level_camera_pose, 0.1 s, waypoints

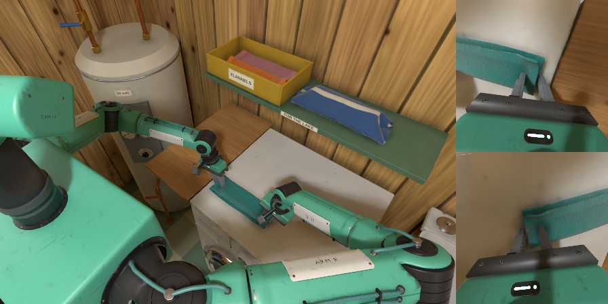R 123 882 454, -19 97 16, -74 -25 63, 27. L -61 881 616, 20 97 -16, -73 26 63, 28. Base. Camera 899, -2 75 66, 100 3 0
R531720363481597516426475563027 L485720404520597484427526563028 B500500500

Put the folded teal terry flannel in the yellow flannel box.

R530721364481597516427475563024 L485721403520597483427526564024
